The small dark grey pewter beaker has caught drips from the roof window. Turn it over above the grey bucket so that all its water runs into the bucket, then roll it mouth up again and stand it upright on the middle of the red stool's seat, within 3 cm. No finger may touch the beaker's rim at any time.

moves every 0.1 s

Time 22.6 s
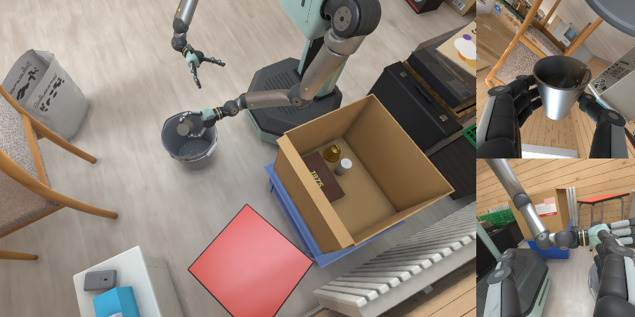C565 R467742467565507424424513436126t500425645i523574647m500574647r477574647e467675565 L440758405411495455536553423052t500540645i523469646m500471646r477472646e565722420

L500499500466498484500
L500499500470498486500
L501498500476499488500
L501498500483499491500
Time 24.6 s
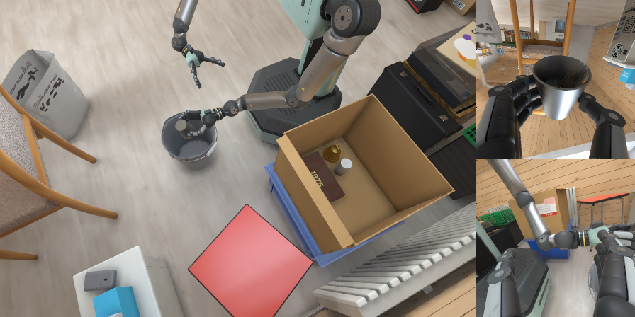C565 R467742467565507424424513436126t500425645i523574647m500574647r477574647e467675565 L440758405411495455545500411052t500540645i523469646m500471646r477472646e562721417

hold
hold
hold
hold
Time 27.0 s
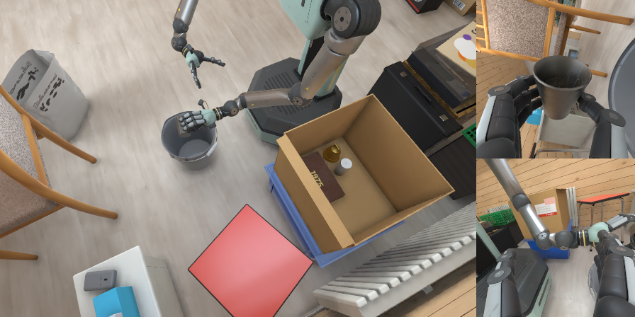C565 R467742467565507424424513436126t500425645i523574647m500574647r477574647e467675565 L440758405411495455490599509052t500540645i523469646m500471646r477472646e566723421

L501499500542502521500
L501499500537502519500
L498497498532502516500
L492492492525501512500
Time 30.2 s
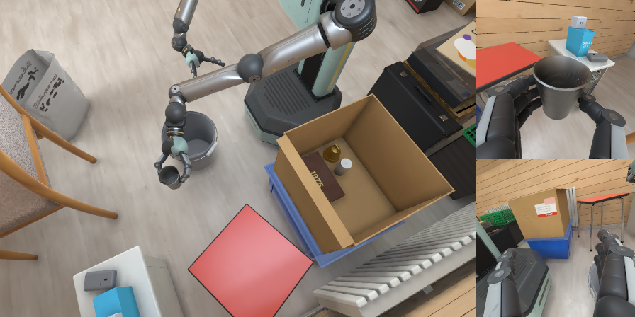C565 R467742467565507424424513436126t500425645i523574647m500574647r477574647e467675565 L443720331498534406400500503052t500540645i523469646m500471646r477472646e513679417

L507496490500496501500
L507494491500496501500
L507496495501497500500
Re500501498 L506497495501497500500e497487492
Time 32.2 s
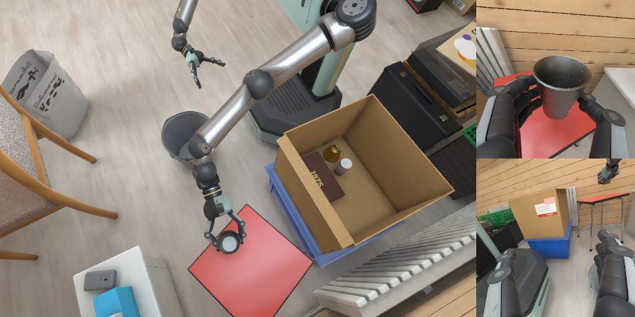C565 R467742467565507424424513436126t500425645i523574647m500574647r477574647e467675565 L494714274533535412406500465052t500540645i523469646m500471646r477472646e517675396

L536515470
L533521474
L526526479
L519528485
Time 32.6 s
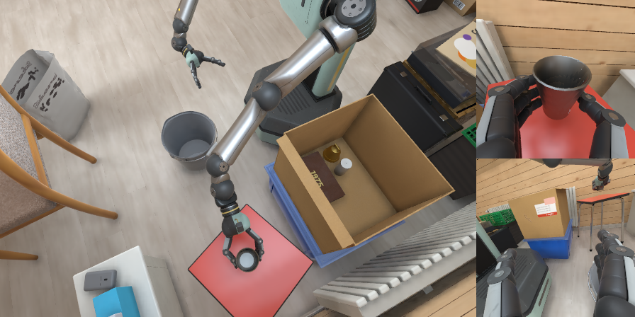C565 R467742467565507424424513436126t500425645i523574647m500574647r477574647e467675565 L507724263533535412406501465052t500540645i523469646m500471646r477472646e524680388

L513527491
L507524496
L503518498
L502511500
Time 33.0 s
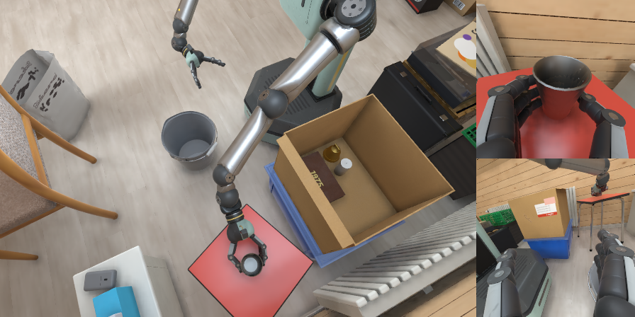C565 R467742467565507424424513436126t500425645i523574647m500574647r477574647e467675565 L510734261533534412406501465052t500540645i523469646m500471646r477472646e529680381

L502505501
L501503502500500501500
L501501501
L501500501
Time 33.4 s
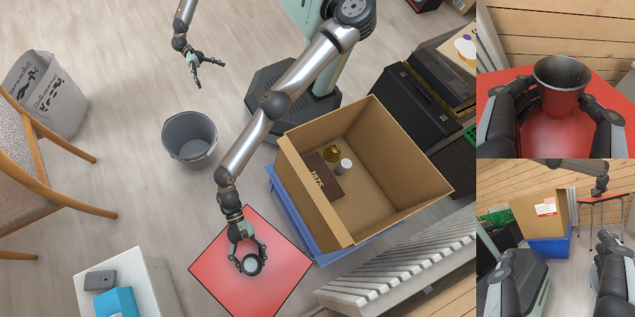C565 R467742467565507424424513436126t500425645i523574647m500574647r477574647e467675565 L510737261533535412407500465052t500540645i523469646m500471646r477472646e530679379

hold
hold
hold
hold
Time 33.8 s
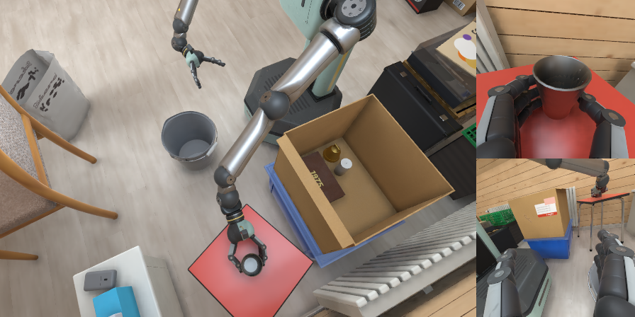C565 R467742467565507424424513436126t500425645i523574647m500574647r477574647e467675565 L510737261533535412406500465052t500540645i523469646m500471646r477472646e530679379

hold
hold
L502499501t500486498i500507499m500507499r500507499
Lt500499500i500501500m500501500r500501500
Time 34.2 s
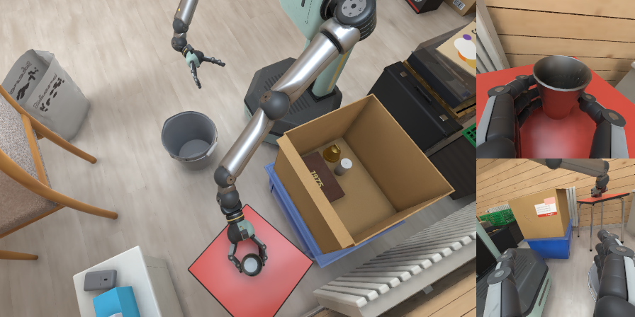C565 R467742467565507424424513436126t500425645i523574647m500574647r477574647e467675565 L510737261533534412406500465052t500540645i523469646m500470647r477472647e530679379

Lt500501500i500499500m500499500r500499500
hold
Lt500500499i500499500m500499500r500499500
Lt500501500i500499500m500499500r500499500
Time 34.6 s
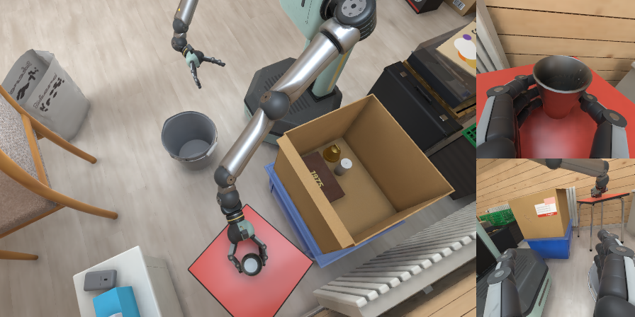C565 R467742467565507424424513436126t500425645i523574647m500574647r477574647e467675565 L510737261533535412406500465056t500542645i523468646m500469647r477470647e530680379

Lt500504500i500496500m500495500r500496500
Lt500508500i500490500m500489500r500489500
Lt500511500i500487500m500485500r500484500
Lt500511500i500485500m500485500r500483500
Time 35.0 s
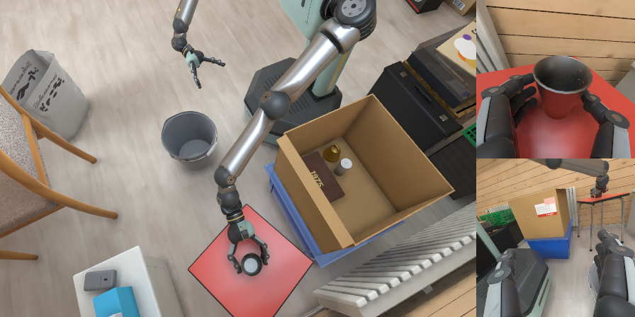C565 R467742467565507424424513436126t500425645i523574647m500574647r477574647e467675565 L510737261533535412406500465075t500550645i523458646m500458647r477459647e530679379

Lm500489500r500487500
Lt500503500
hold
Lt500498500
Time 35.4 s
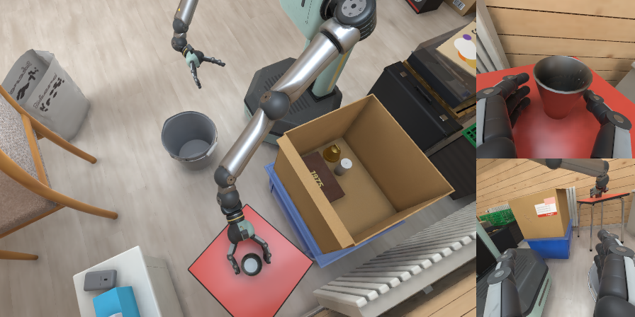C565 R467742467565507424424513436126t500425645i523574647m500574647r477574647e467675565 L510737261533535412406500465087t500555645i523450646m500450647r477449647e530679379

L501498503t500498500
L499498506
L497497511
L495495518
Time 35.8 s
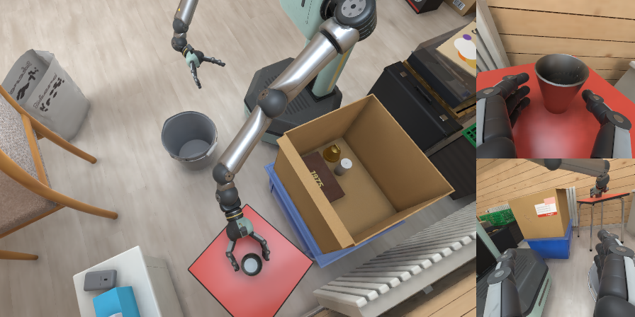C565 R467742467565507424424513436126t500425645i523574647m500574647r477574647e467675565 L509736264533535412406500465086t500553645i523450646m500450647r477449647e529681383

L493492525
L490488531
L489483535
L487477538e490509537
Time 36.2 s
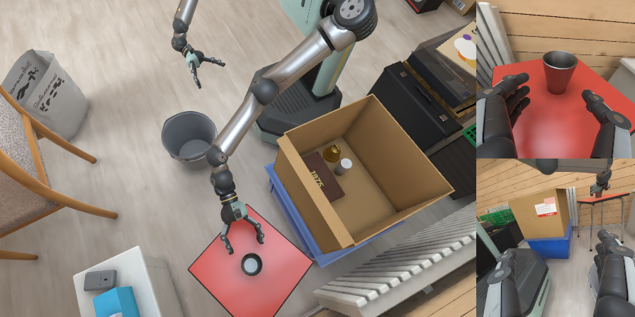C565 R467742467565507424424513436126t500425645i523574647m500574647r477574647e467675565 L504730278533535412406500465086t500553645i523450646m500450647r477449647e523688399

L488474536
L490475531
L492479524
L495485515
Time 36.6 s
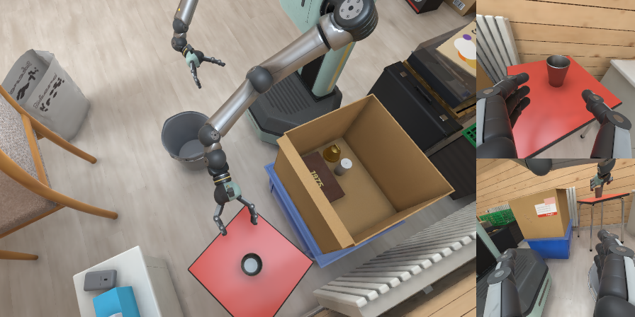C565 R467742467565507424424513436126t500425645i523574647m500574647r477574647e467675565 L499721290533535412406500465086t500553645i523450646m500450647r477449647e520689413

L498491508
hold
hold
hold
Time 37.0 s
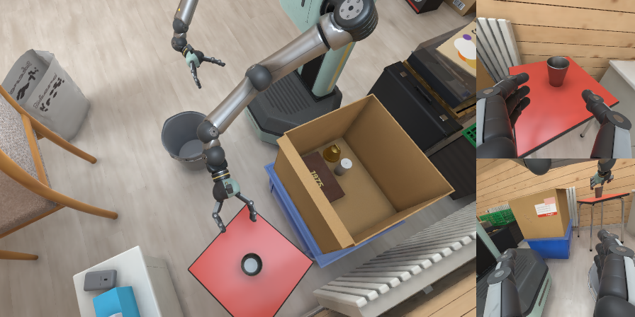C565 R467742467565507424424513436126t500425645i523574647m500574647r477574647e467675565 L498719292533535412406500465086t500553645i523450646m500450647r477449647e520689415

hold
L501499500
hold
L500499499
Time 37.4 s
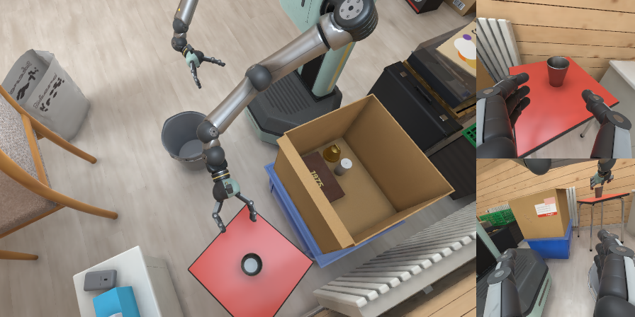C565 R467742467565507424424513436126t500425645i523574647m500574647r477574647e467675565 L498719292533535412406500465086t500553645i523450646m500450647r477449647e520689415

hold
hold
hold
hold
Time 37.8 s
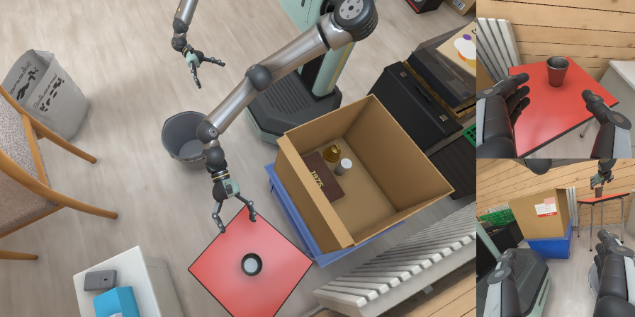C565 R467742467565507424424513436126t500425645i523574647m500574647r477574647e467675565 L498719291533534412406500465086t500553645i523450646m500450647r477449647e520689415

hold
hold
hold
hold
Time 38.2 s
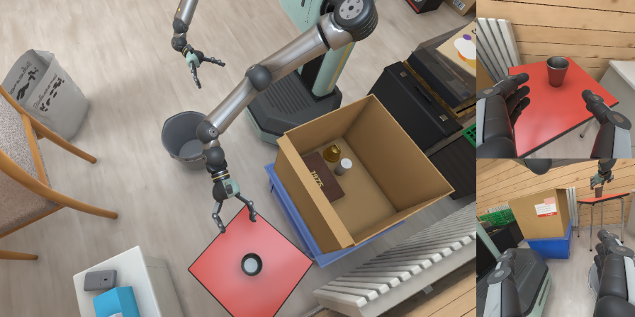C565 R467742467565507424424513436126t500425645i523574647m500574647r477574647e467675565 L498719291533534412406500465086t500553645i523450646m500450647r477449647e520689415

hold
hold
hold
hold
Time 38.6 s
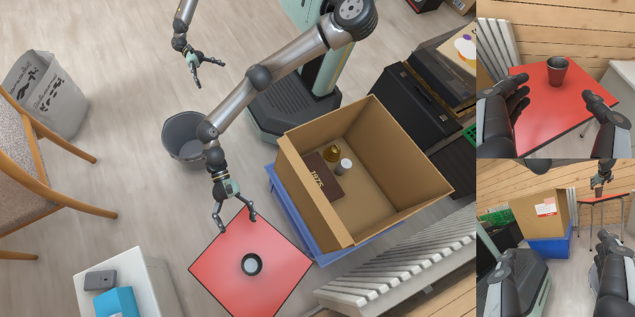C565 R467742467565507424424513436126t500425645i523574647m500574647r477574647e467675565 L498719291533534412406500465086t500553645i523450646m500450647r477449647e520689415

hold
hold
hold
hold
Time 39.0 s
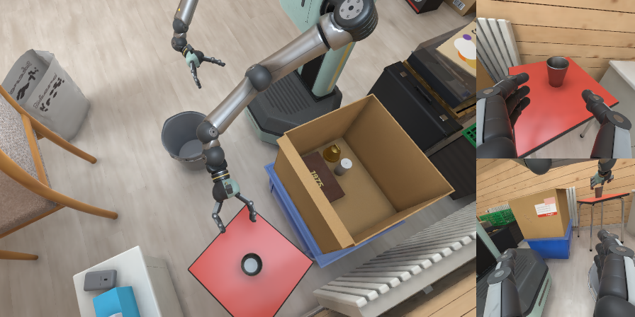C565 R467742467565507424424513436126t500425645i523574647m500574647r477574647e467675565 L498719291533534412406500465086t500553645i523450646m500450647r477449647e520689415

done
